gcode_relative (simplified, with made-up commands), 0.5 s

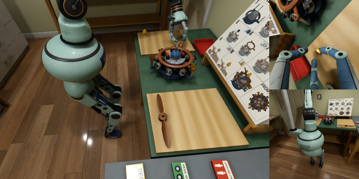R 523 44 861, 13 -61 -78, -18 76 -62, 39, tips 0 -28 147, 24 14 147, -23 14 146. Base. Camera 204 -758 1342, 2 67 -74, 100 -8 -4

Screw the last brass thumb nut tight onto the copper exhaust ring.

G91 G1 X-1.4 Y-8.5 Z-0.5 A19.8 B4.4 C0.9 S39.3
